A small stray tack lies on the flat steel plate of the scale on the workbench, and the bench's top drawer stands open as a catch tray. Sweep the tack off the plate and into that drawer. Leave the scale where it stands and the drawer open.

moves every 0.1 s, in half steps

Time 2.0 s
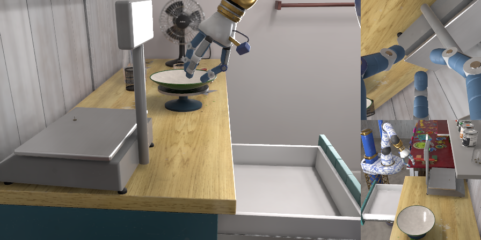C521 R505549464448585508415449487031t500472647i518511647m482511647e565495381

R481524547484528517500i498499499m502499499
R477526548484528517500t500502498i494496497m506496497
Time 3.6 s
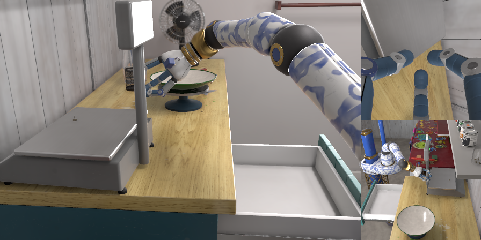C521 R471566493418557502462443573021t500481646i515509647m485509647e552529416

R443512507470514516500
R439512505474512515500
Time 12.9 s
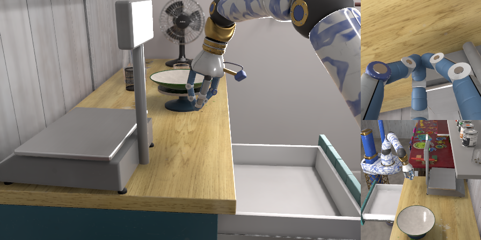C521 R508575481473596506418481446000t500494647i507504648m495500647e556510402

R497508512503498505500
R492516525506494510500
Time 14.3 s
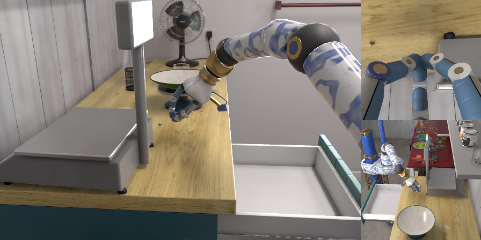C521 R493591504439578516440468426000t500493647i506504648m494502648e561529419

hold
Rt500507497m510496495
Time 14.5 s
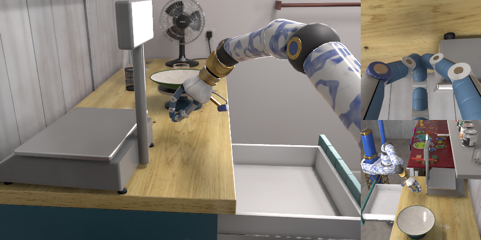C521 R493591504439578516440468426000t500493647i506504648m494502648e561529419

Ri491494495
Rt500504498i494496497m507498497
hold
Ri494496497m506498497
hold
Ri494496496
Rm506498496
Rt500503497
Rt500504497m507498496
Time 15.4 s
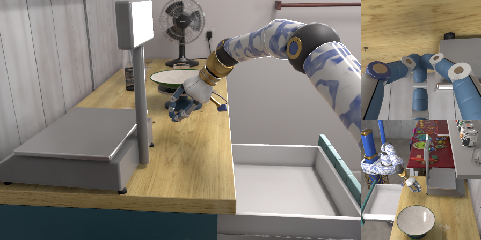C521 R493591504439578516440468426000t500492647i506504648m493503648e561529419

R500498500500500502500i493495496
R499496506495510505500
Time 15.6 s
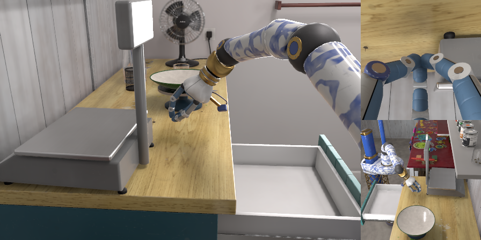C521 R493590504439577516440468427000t500492647i506504648m493503648e561529419

R497494512488524508500
R496492516479538510500
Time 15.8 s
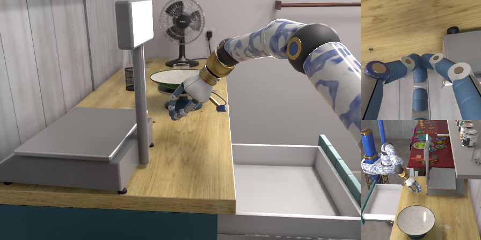C521 R493590505438577517436464433000t500492647i506504648m493503648e561529419

R496488519475546513500
R495488521474550517500t500504498
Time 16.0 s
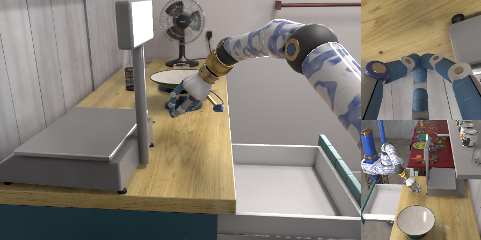C521 R492588508438575521426453452000t500492647i506504648m493503648e560529419

R493488521474550517500
R493488521474550517500i494496496
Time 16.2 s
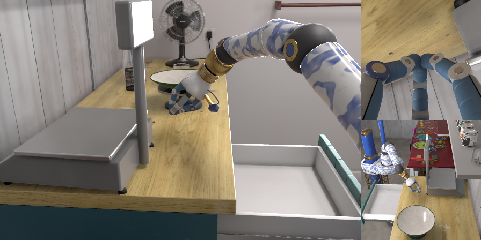C521 R491587510437574525422444471000t500492647i506504648m493503648e559529419

R493488523473548518500
R495490523473550518500m507499497
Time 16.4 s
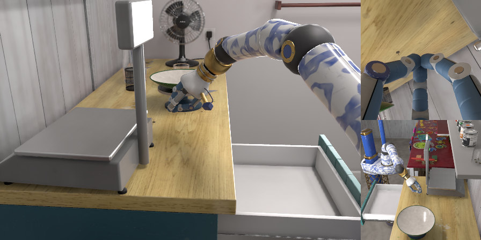C521 R491586513437572529423437491000t500492647i506504648m493503648e558529418

R493490523473550520500
R491490523475548521500
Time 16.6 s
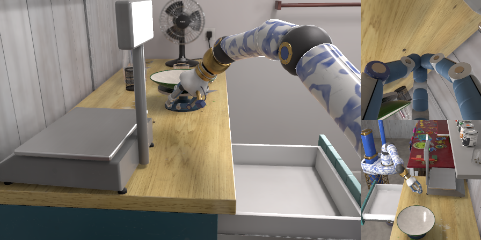C521 R490585515438571533428431511000t500492647i506504648m493503648e557530418

R493490523475548521500
R493490523474548523500m506499497
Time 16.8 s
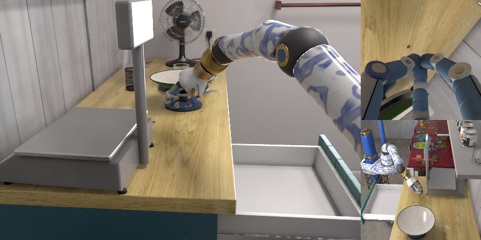C521 R489584518439569537437428530000t500492647i506504648m493503648e555530418

R491490523476548525500t500503498
R490490524476548525500
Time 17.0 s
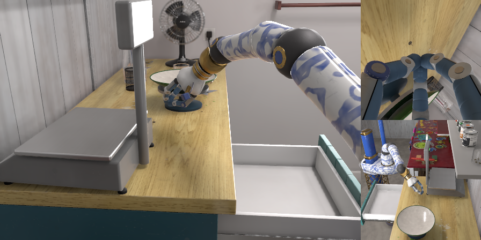C521 R488583520439567542451427547000t500492646i506504647m493503647e554531418

R490490524476548525500
R491490523476548525500
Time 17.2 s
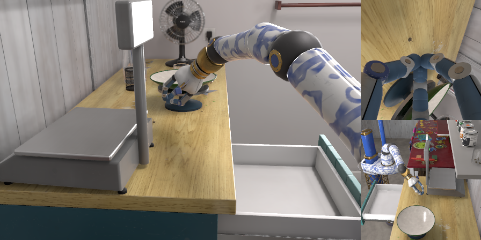C521 R487582522440566545462427557000t500492646i506504647m493503647e552532418

R490490524475548527500
R488492524477546530500
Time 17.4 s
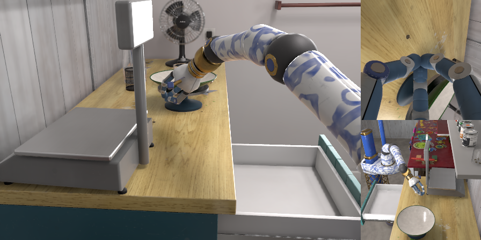C521 R487581525442565549480430569000t500492646i506504647m493503647e550533418

R490492524477546530500
R491492523479546530500
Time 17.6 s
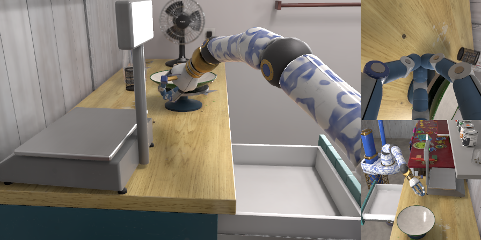C521 R485580528444563554504437578000t500492646i506504647m493503647e548535418

R490492524478546532500
R489492522480544532500
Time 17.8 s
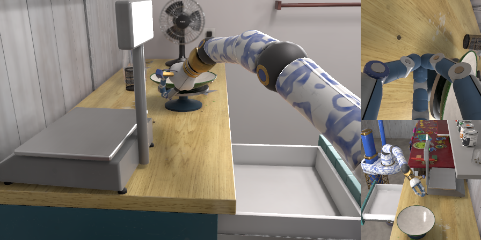C521 R485579530446561557520443580000t500492646i506504647m493503647e547537418

R489494522481542530500
R490494516486534526500
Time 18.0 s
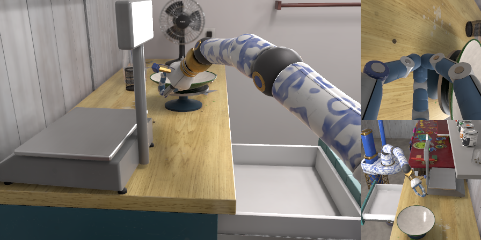C521 R483579533449560562541454579000t500492646i506504647m493503647e545539418

R493498511490524518500
R498496508496512509500
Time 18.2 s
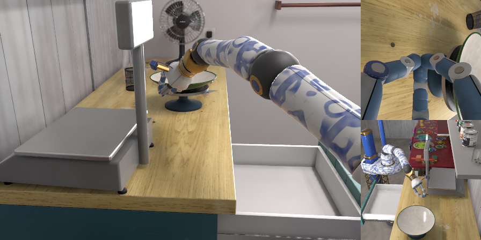C521 R483578534450559564549459577000t500492646i506504647m493503647e544541418

R499498504499504504500
hold
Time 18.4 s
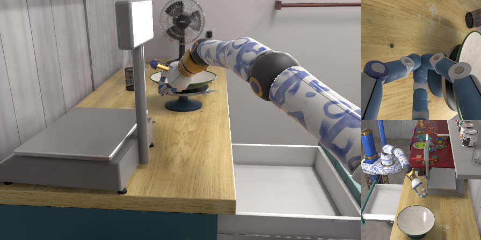C521 R483578534450558564550460576000t500492646i506504647m493503647e543542418

hold
hold
R500510500e495510497
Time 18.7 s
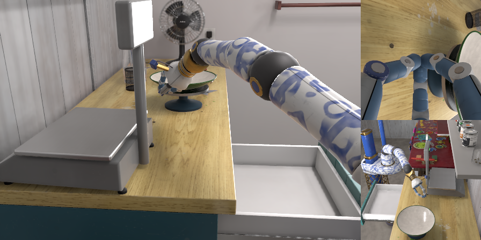C521 R483578534450558564550460576000t500492646i506504647m493503647e543542418

R500526498i495496497e495526497
R498542500e498542500
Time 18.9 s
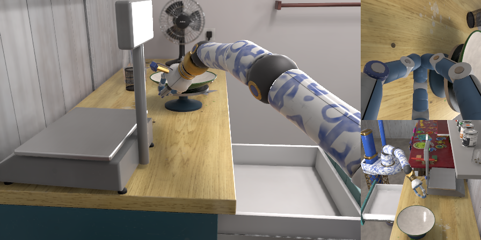C521 R483581534450558564550460577000t500492646i506504647m493503647e543544418

R500550500m505499497e500546500
R502554500e500544500
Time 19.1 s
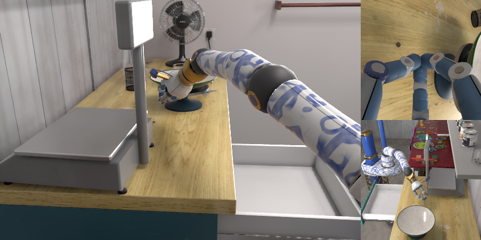C521 R483586534450558564550460576000t500492646i506503647m493503647e543549418

R500548500e500544500
R500540500e500542500
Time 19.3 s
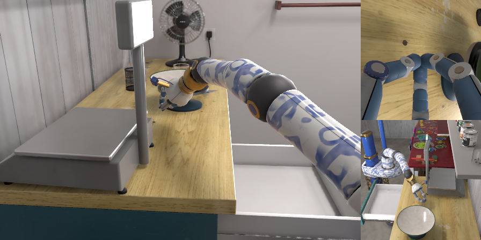C521 R483592534450558564550460576000t500492646i506503647m493503647e543554418

R500530498e500540500
R500514498e500526500
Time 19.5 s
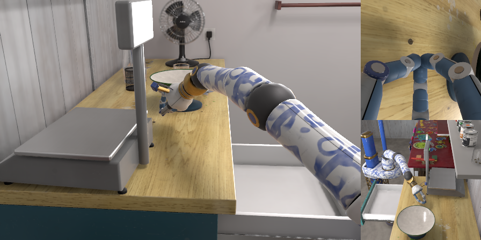C521 R483595534450558564550460576000t500492646i506503647m493503647e543558418

Re500508502
hold
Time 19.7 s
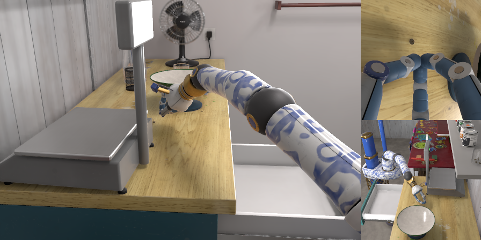C521 R483596534450558564550460576000t500492646i506503647m493503647e543559418

Rm506499497
hold
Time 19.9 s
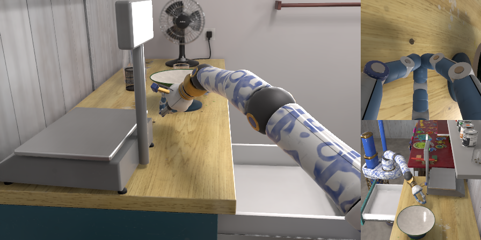C521 R483596534450558564550460576000t500492646i506503647m493503647e543559418

R500500502
R492502508503504503500
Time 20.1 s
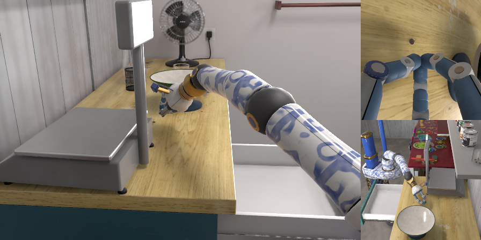C521 R483596534450558564550460576000t500492646i506503647m493503647e543559418

R482506514507506506500
R475508519512508509500
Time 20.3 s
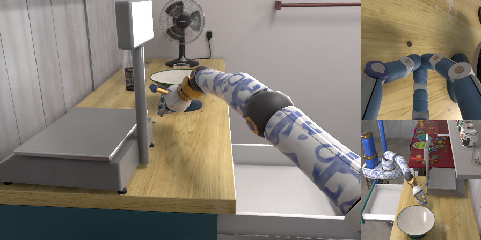C521 R481596536450556566553459574000t500492646i506503647m493503647e542561418

R474510523516508510500
R474512525518508510500
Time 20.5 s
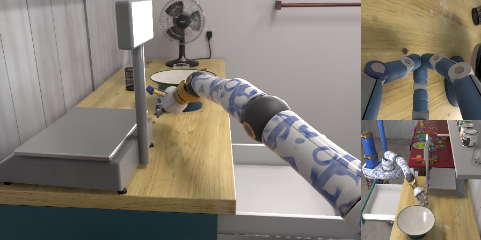C521 R478597538450550571556457570000t500492646i506503647m493503647e541564419

R474514525518506512500
R476516523518506512500
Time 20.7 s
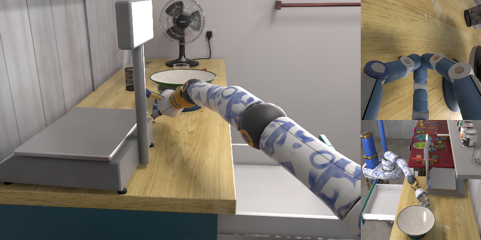C521 R476598540450546574559455567000t500492646i506503647m493503647e540569420

R481516522516506512500
R484518517514504509500t500503498
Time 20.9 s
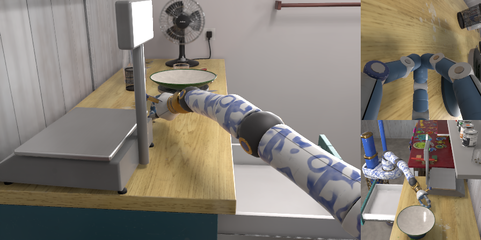C521 R473600543450537578563454562000t500492646i506503647m493503647e540574421

R489522512511502507500
R494520507507502504500
